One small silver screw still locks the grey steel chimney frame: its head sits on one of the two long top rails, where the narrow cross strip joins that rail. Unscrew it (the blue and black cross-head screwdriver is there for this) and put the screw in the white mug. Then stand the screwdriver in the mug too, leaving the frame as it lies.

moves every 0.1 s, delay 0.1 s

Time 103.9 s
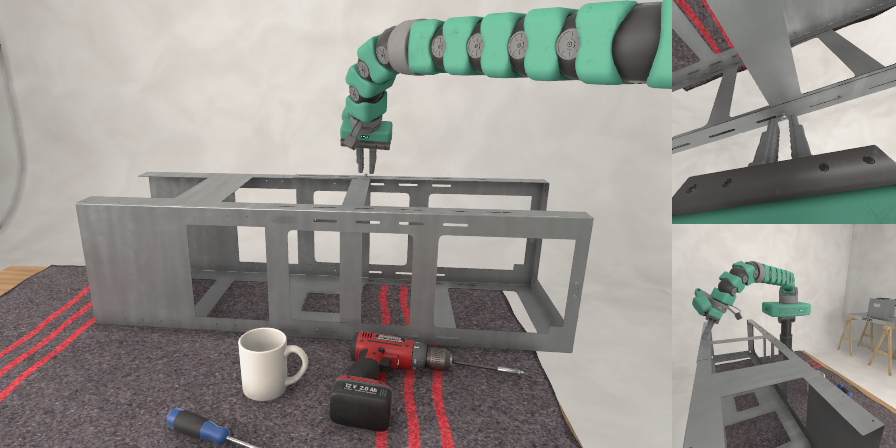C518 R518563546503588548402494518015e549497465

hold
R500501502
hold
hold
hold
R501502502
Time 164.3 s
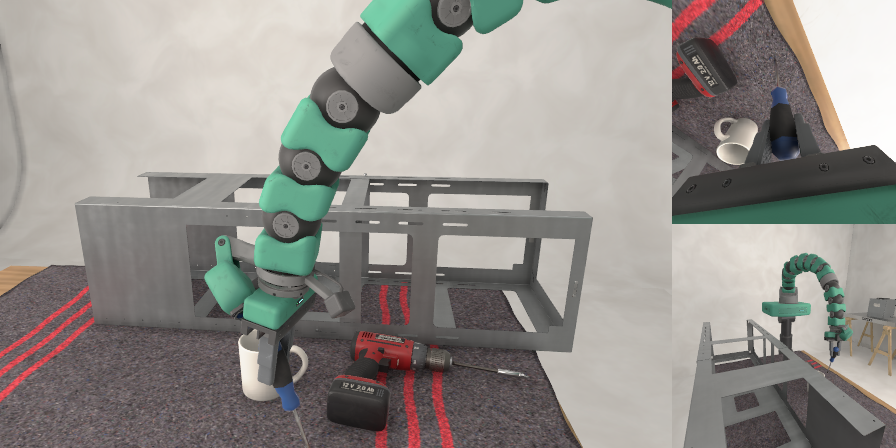C518 R478599393484598507463500407029e527487381

R482505507501500504500
R487503505
hold
R500498501
R501498500501500501500
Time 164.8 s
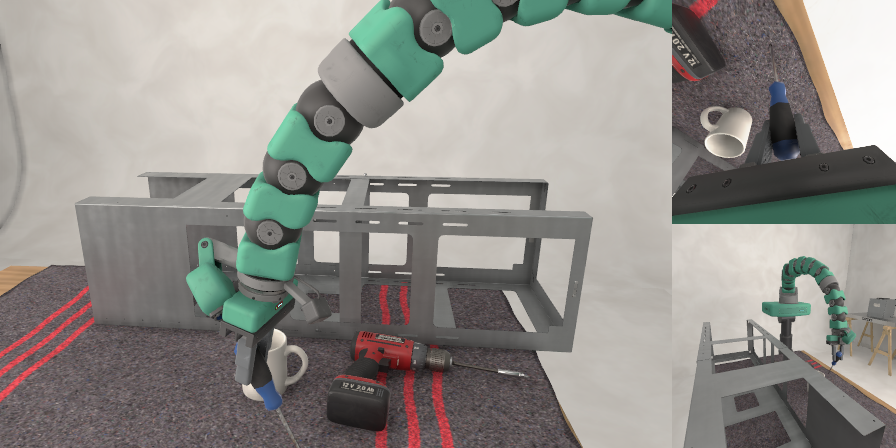C518 R472601395480598508463500407029e525492386

hold
hold
R496501502500500501500
R489505505501500502500
R483508507501500503500
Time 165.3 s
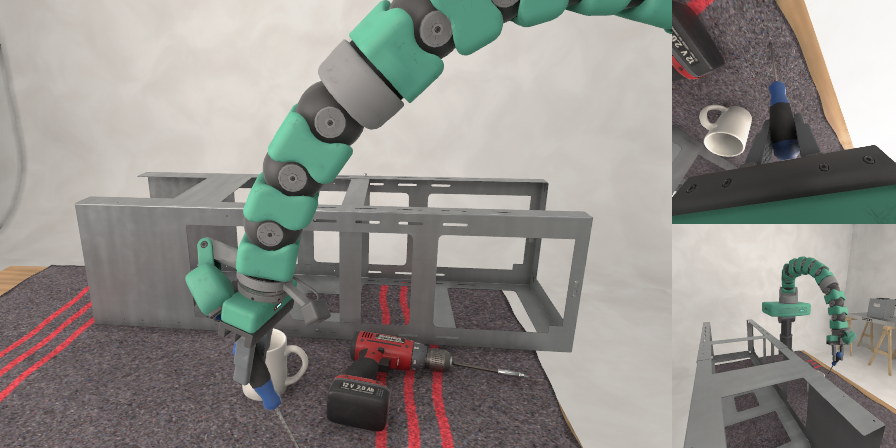C518 R470601396479597509463500407029e524492386

R480511507501500504500
R478511508502500506500
R478513509502500506505
R480515508502499505500
R479515508502500506500
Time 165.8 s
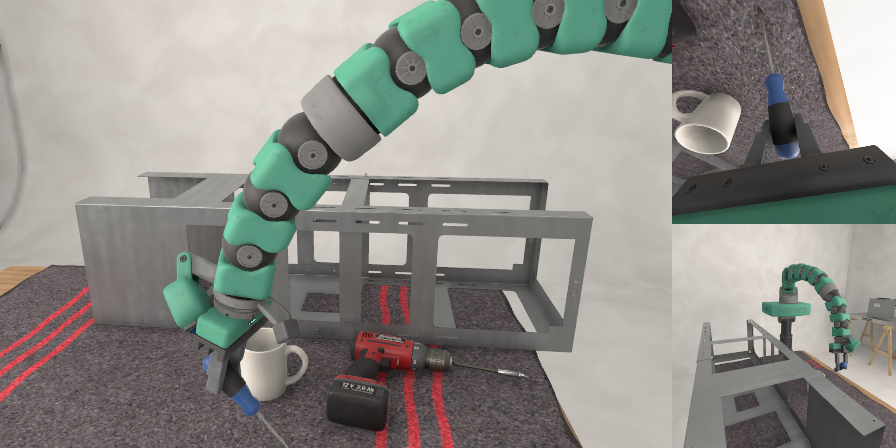C518 R459609400473596511463500407029e520502391

R481516508502500506500
R483519507502500505500
R483518507503500506500
R485520505503500506500
R488520505502500506500
